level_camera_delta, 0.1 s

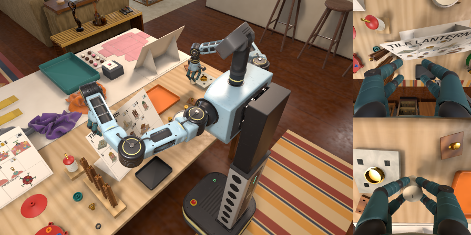R 108 1060 1385, -1 100 0, -67 -1 -74, 10, tips 19 -12 130, 19 14 130, -19 18 131, -19 -16 131. L -343 856 749, 0 100 0, 69 0 72, 36, tips 19 26 131, 19 -26 131, -19 -26 131, -19 26 131. Base. Camera 1157, -1 72 69, 100 1 0

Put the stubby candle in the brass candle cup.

R549483546500500500490t499508497i500489496m500483493r500517493 L500500501500500500501t500500500i500500500m500500500r500500500 B500500500
